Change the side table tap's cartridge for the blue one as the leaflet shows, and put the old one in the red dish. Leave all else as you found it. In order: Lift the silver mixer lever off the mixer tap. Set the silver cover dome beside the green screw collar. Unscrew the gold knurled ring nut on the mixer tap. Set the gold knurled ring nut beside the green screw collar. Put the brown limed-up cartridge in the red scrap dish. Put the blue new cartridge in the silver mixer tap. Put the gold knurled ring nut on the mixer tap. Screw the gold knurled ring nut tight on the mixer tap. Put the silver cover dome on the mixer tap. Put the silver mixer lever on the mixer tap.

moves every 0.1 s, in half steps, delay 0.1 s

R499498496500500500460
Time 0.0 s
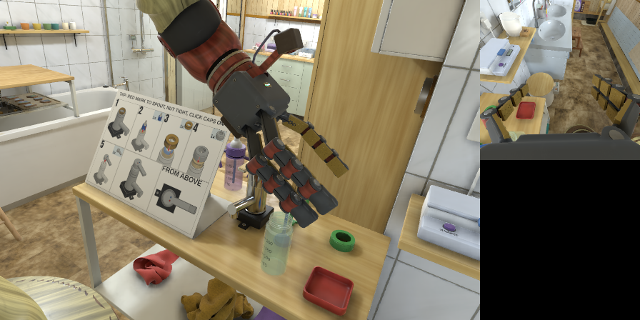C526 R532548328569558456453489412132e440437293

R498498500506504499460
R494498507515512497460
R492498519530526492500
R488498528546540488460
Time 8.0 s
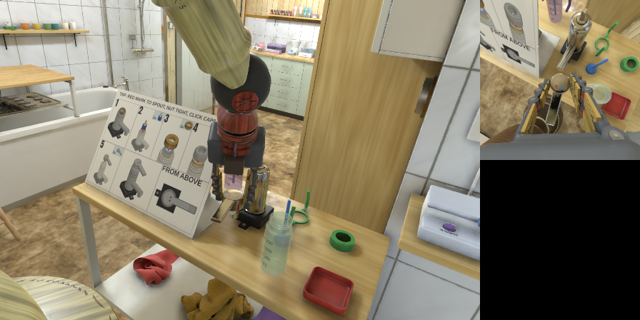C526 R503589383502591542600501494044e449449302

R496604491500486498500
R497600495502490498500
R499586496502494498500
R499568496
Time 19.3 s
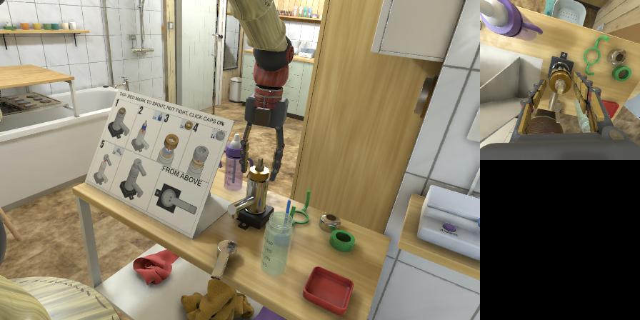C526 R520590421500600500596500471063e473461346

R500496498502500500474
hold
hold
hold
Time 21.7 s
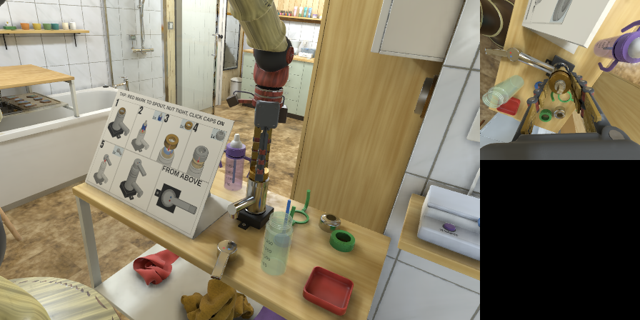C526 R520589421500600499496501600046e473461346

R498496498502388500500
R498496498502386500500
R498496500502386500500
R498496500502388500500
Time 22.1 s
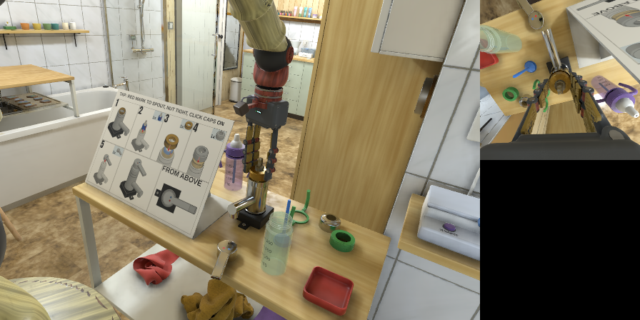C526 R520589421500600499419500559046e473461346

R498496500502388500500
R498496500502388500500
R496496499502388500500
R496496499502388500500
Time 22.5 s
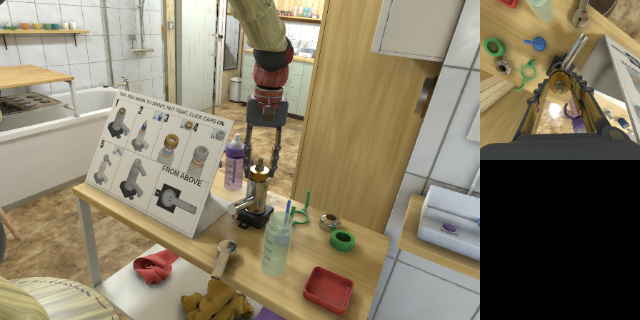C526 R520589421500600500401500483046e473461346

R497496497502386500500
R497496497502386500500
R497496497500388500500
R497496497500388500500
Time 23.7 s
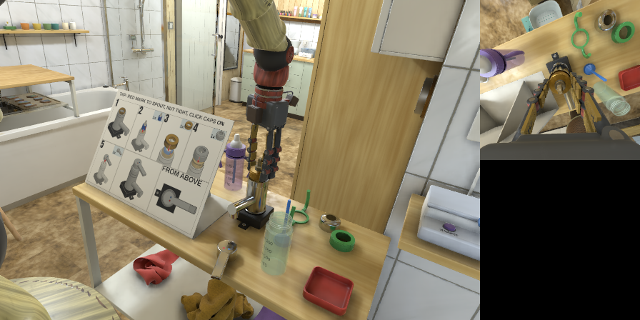C526 R520589421500600500564500424046e473461346

hold
hold
hold
hold
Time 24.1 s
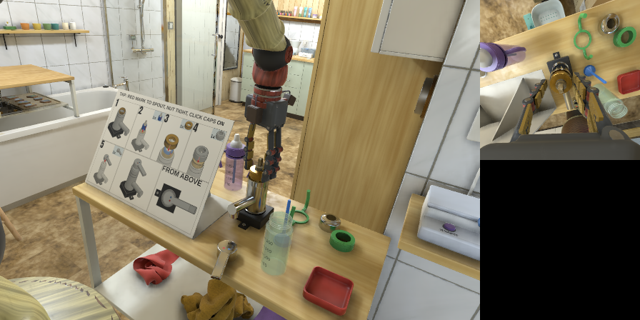C526 R520589421500600500567500426059e473461346

hold
R499496496502544500500
R499496496502586500500
R501496496500608500500
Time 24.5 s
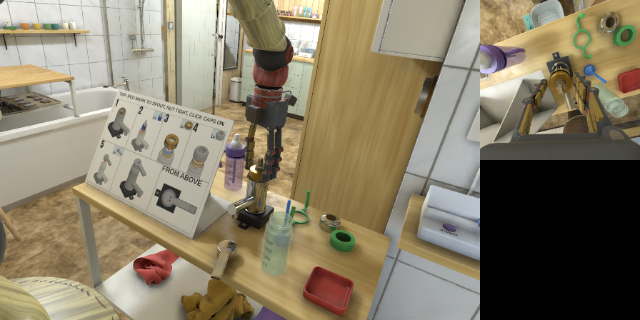C526 R520589421500600500559500419059e473461346

R500496498500608502500
R498496500500608502500
R498496498500608500500
R499496496500608500500
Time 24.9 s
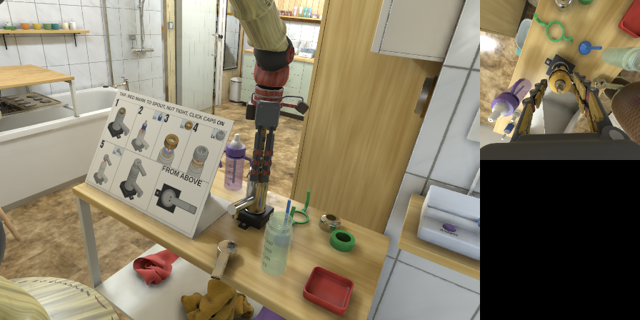C526 R520589421499600500477500403059e473461346

R499496496500610500500
R501496496500610500500
R500496498500608500500
R498498498500608502500
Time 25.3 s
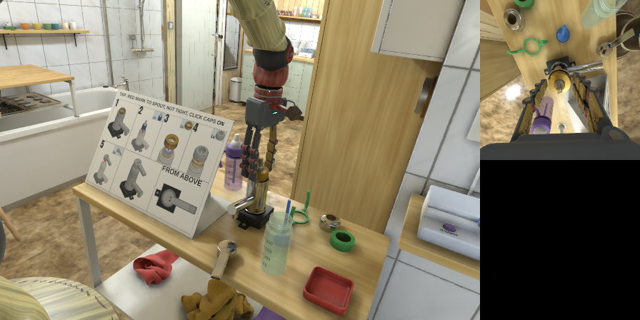C526 R520589421500600500415500447059e473461346

R498498498500608502500
R498496498500608500500
R501496496500608500500
R499496496500610500500
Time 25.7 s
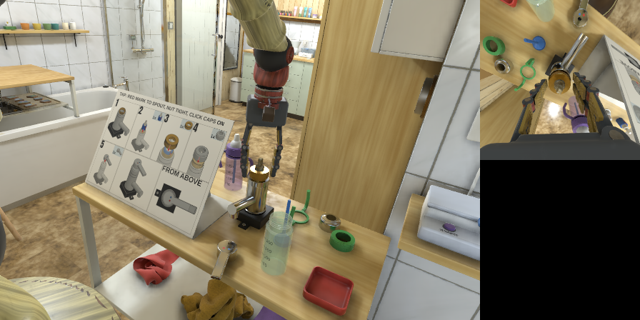C526 R520589421500600500402500521059e473461346

R499496496500610500500
R498496498500608500500
R498496498502608502500
R500496498502608502500
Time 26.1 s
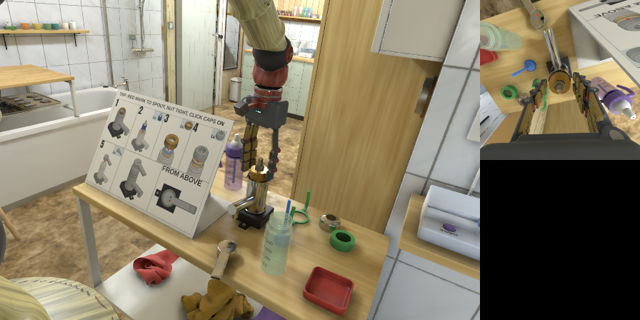C526 R520589421500600500445500583059e473461346

R501496496500610500500
R499496496500610500500
R497496497500608500500
R498496498500608500500
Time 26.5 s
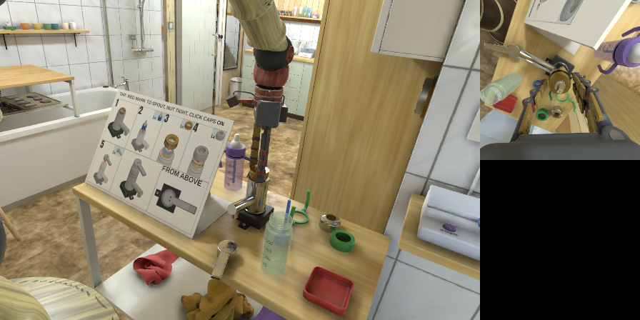C526 R520589421500600500520500598059e473461346

R500496498500604500478
R500498498500580500500
R499496496502550500500
R499496496502522500500
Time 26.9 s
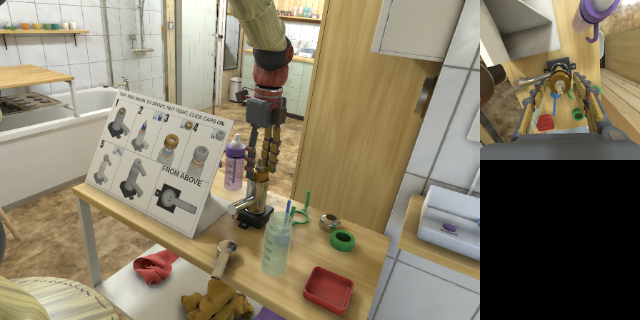C526 R520589421500600500574500567059e473461346

hold
R498496498
R498496498500500500500
hold
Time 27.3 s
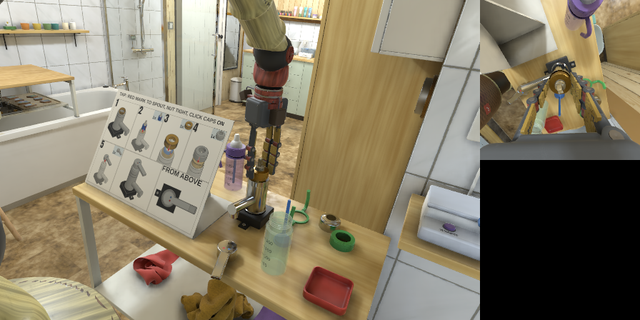C526 R520589421500600500578500562047e473461346

hold
hold
R498496498500458500500
R498496498500414500500
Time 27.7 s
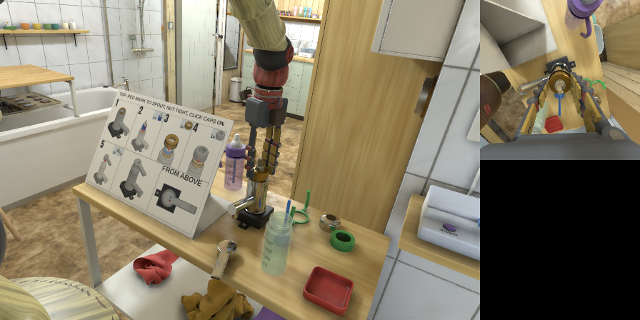C526 R520589421500600500578500562047e473461346

R498496498500392500500
R498496498500392500500
R498496498500392500500
R498496498500390500500
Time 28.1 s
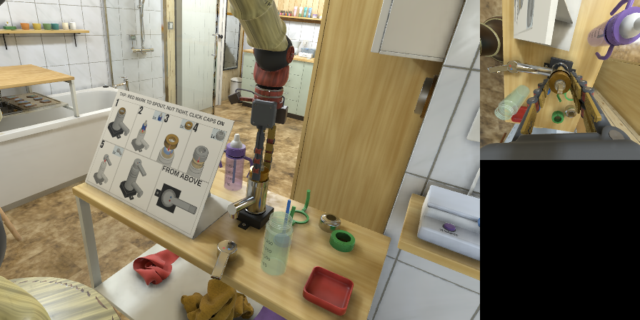C526 R520589421500600500513500599046e473461346

R498496498500390498500
R498496498500390498500
R498496498500392498500
R498496500500392500500
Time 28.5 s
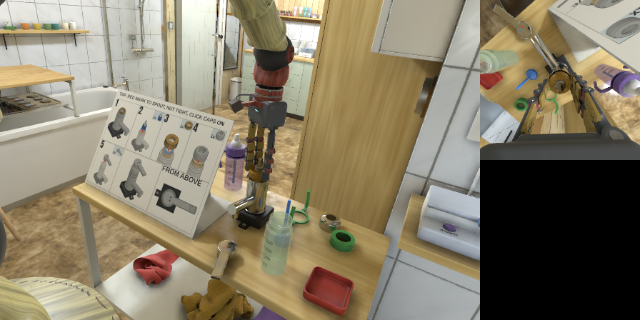C526 R520589421500600500439500580046e473461346

R498496500500392500500
R498496500500390498500
R498496500500390498500
R496496499500390498500
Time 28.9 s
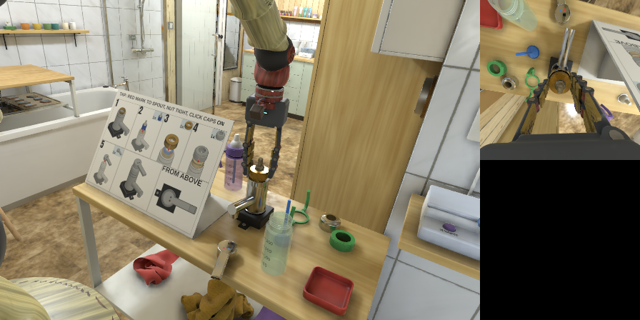C526 R520589421499600500401499515046e473461346

R496496499500392498500
R496496499500392498500
R497496497502390498500
R497496497502390498500
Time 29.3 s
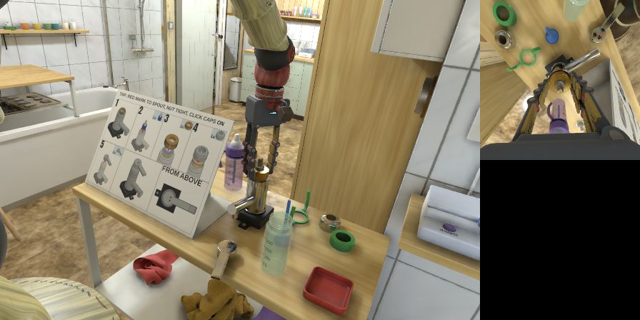C526 R521589421499600499414499450046e473461346

R497496497502392498500
R497496497502392498500
R497496497502390498500
R497496497502390500500
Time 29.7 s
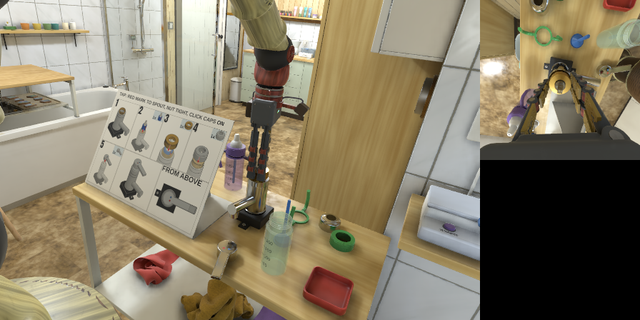C526 R521589421500600499474499404046e473461346

R497496497502392500500
R497496497502396500512
R497496497502420500500
R497496497502450500500
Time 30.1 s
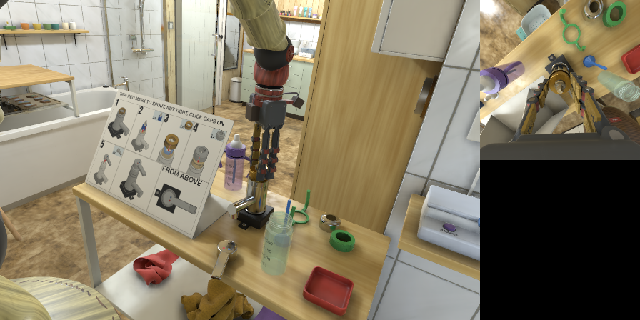C526 R520589421500600499555499416046e473461346

R497496497502476500500
hold
hold
hold
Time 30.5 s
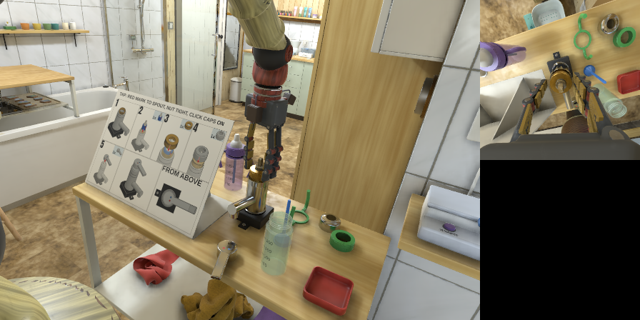C526 R520589421500600500567500426059e473461346

hold
hold
R499496496500544500500
R499496496500586500500
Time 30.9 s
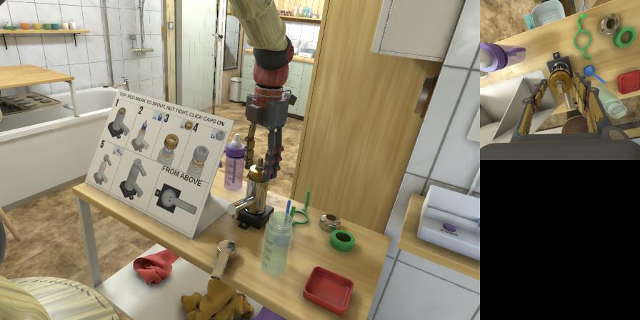C526 R520589421500600500566500425059e473461346

R498496498500608500500
R500496498500608500500
R500498498500608500500
R500498498500610500500
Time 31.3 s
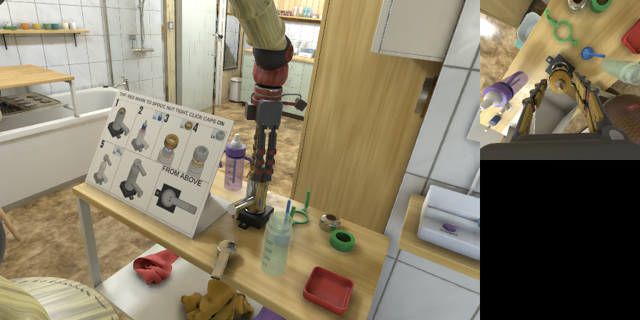C526 R520589421500600500506500400059e473461346

R498496498502610500500
R499496496502608500500
R499496496500608502500
R499496496500608502500
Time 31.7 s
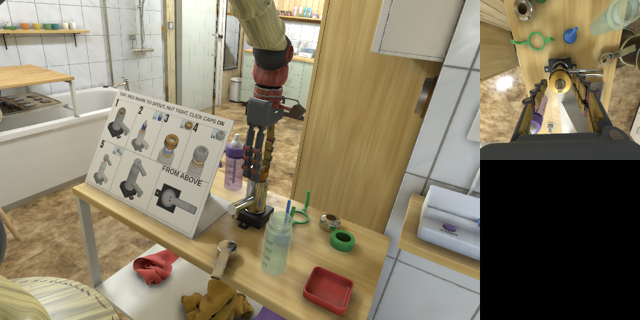C526 R520589421500600500434500425059e473461346

R500496498500608500500
R499498496500608500500
R498496498500610500500
R498496498500610502500
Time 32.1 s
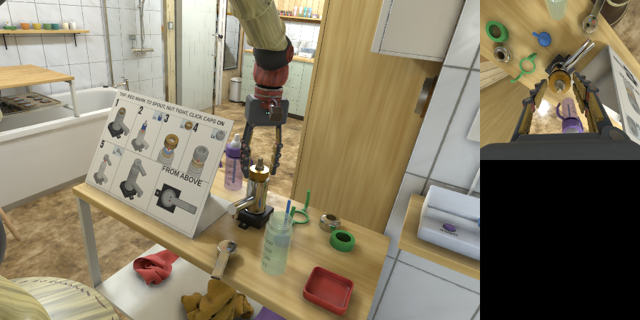C526 R520589421500600500400500502059e473461346

R498496498500608502500
R501496496500608500500
R501496496500608500500
R498496498500610500500
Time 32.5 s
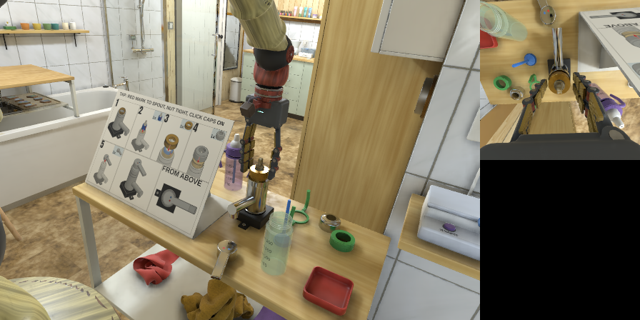C526 R520589421500600500430500571059e473461346

R498496498500610500500
R498496498500608500500
R499496496502608500500
R499496496502608500500
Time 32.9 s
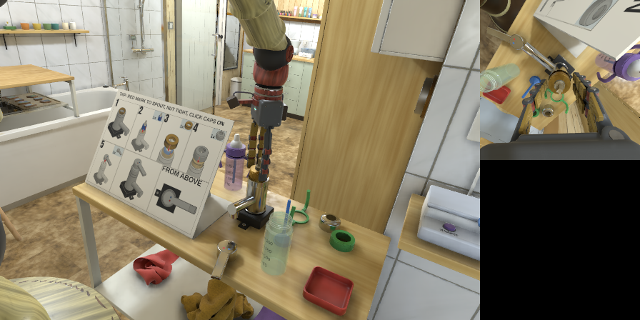C526 R520589421500600500500500600059e473461346

R499496496500608500500
R498496498500604502478
R498498498500580500500
R500498498500550500500
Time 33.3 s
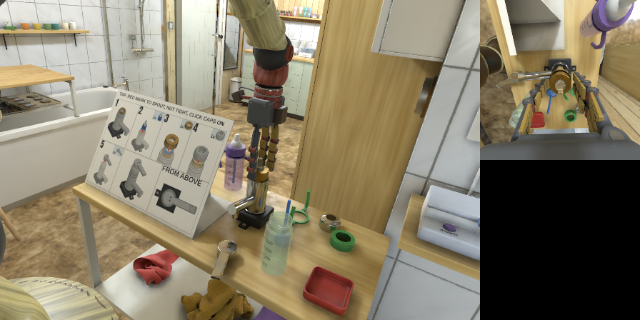C526 R520589421500600500562500579059e473461346

R498496498500524500500
hold
R499496496
hold
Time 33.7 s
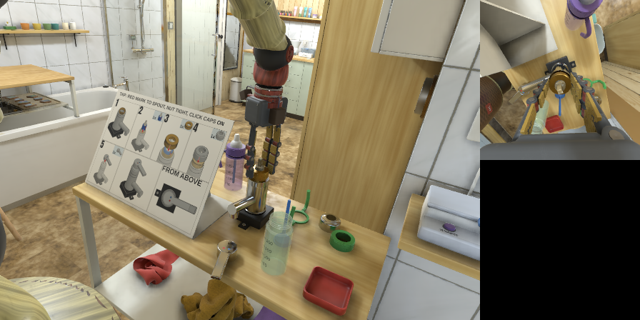C526 R520589421500600500579500562047e473461346

hold
hold
R499496496502456500500
R499496496502412500500
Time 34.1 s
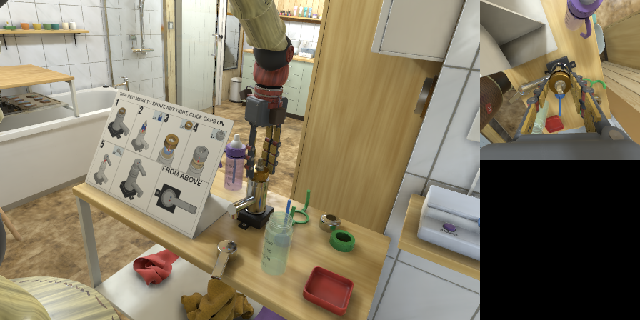C526 R520589421500600500579500562047e473461346

R499496496500392498500
R498496498500392498500
R500496498500392498500
R500496498502392500500
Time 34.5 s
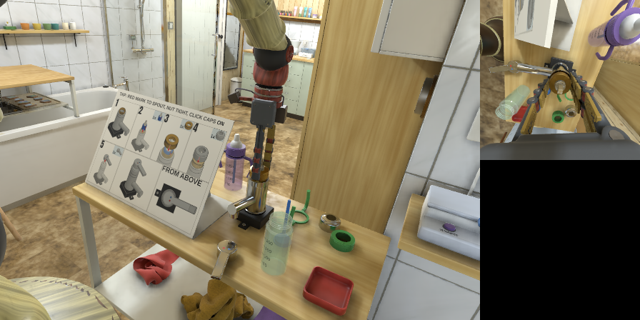C526 R520589421500600500522500598046e473461346

R500496498502390500500
R500496498502390500500
R500496500502392498500
R500496500502392498500
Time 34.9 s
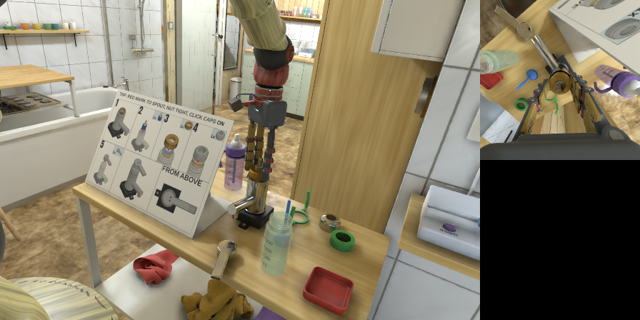C526 R520589421499600499447500585046e473461346

R498496500502390500500
R498496500502390500500
R498496500502392500500
R498496500502392500500
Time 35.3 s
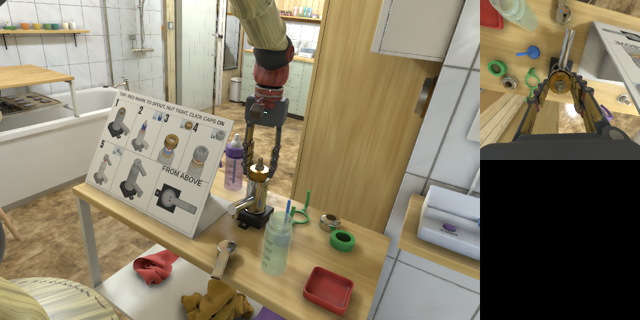C526 R520589421500600500401500514046e473461346

R498496500502392500500
R496496499502390500500
R496496499502390500500
R496496499502390500500
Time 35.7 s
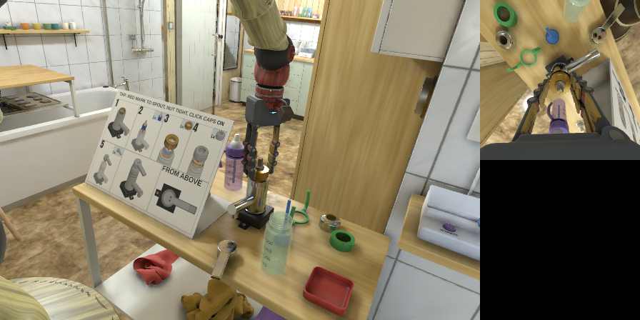C526 R521589421500600500414500449046e473461346

R496496499502392500500
R494496499502392500500
R494496499502392500500
R494496499502390500500
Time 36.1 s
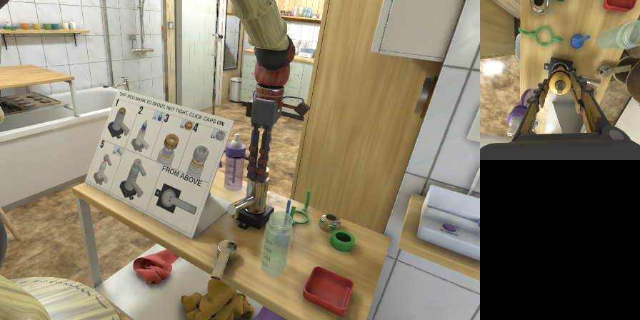C526 R521589421500600500474500403046e473461346

R495496497502390500500
R495496497502396500512
R495496497502422500500
R495496497502450500500
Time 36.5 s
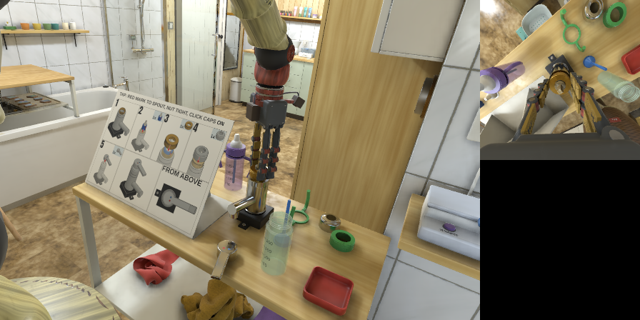C526 R521589421500600499548500412046e473461346

R495496495502476500500
hold
hold
hold
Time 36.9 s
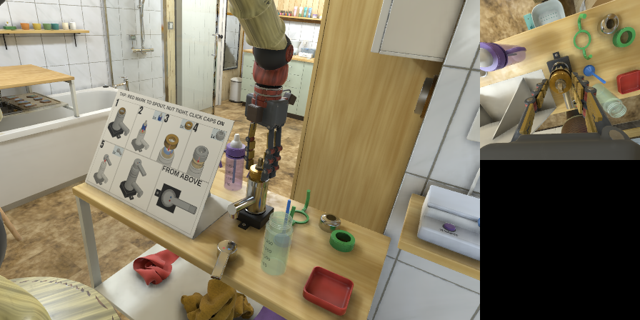C526 R520588421500600500567500426059e472460346

R502498498
hold
hold
hold
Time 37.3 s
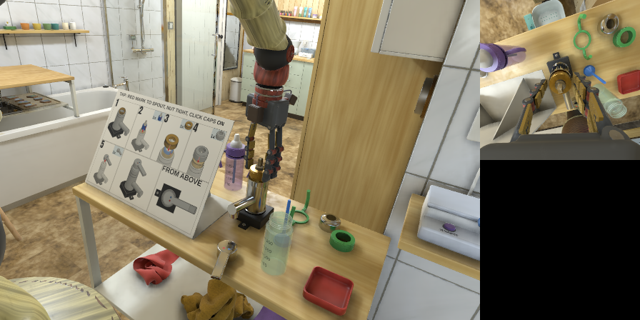C526 R520589421500600500567500426059e473461346

hold
R498496498500542500500
R498496498500586500500
R498496498500608500500
R499496496500608500500
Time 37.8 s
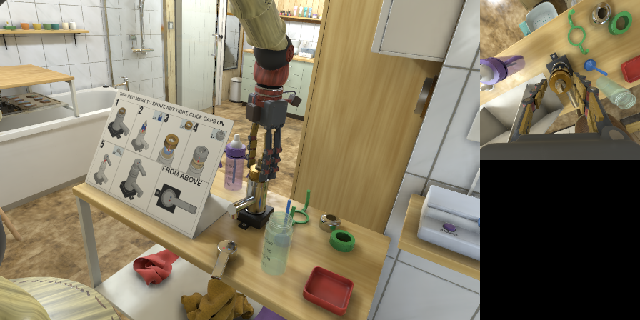C526 R520589421500600500534500406059e473461346

R499496496500608500500
R501496496500610502500
R500496498500610502500
R500498498500608500500
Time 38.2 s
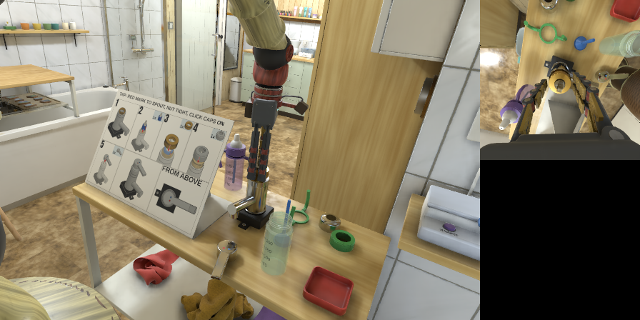C526 R520588421500600500468500405059e473461346

R498498498500608500500
R497496495500608500500
R499494496500610500500
R498496498500610500500
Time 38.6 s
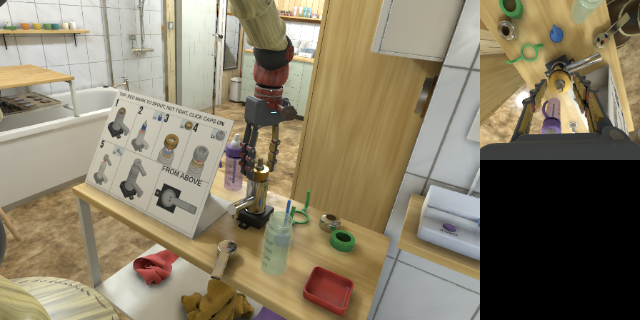C526 R520589421500600500411500455059e473461346

R500498498500608500500
R500498498500608500500
R501496496500608500500
R499494496502608502500
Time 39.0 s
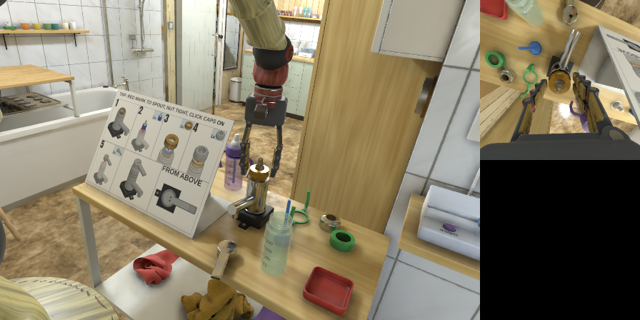C526 R520589421500600500408500540059e473461346

R499496496502608502500
R498496498500610500500
R498498498500610500500
R498496498500608500500
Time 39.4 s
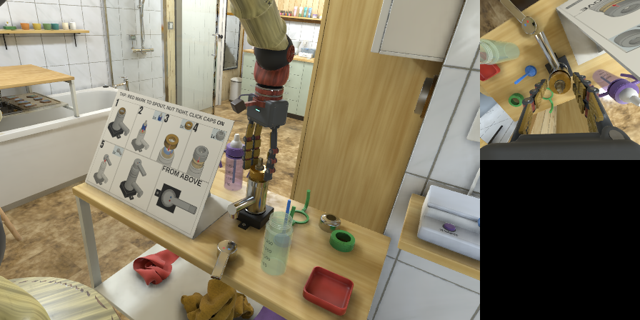C526 R520589421500600500462500593059e473461346

R499496496500608500500
R499496496500608500500
R498496498502608500500
R498496498502604502478
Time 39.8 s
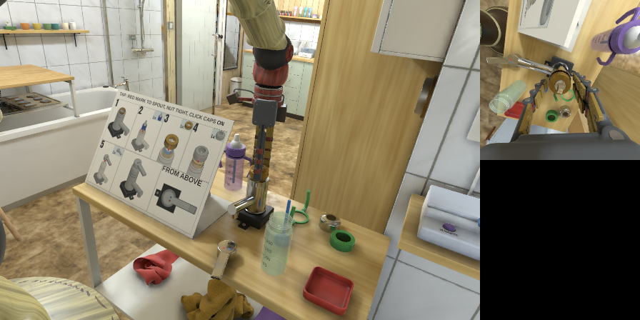C526 R520589421500600500528500596059e473461346

R500496498500580502500
R501496496500550500500
R498496498500524500500
hold
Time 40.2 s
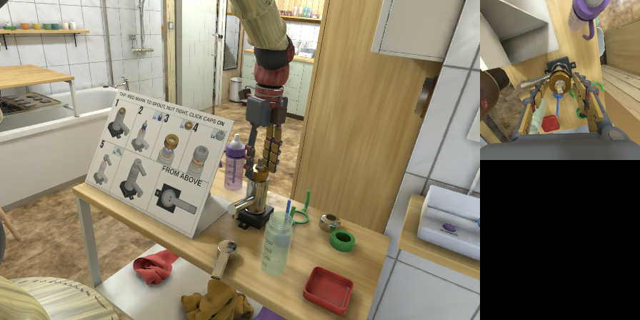C526 R520589421500600500577500563056e473461346

hold
hold
hold
hold
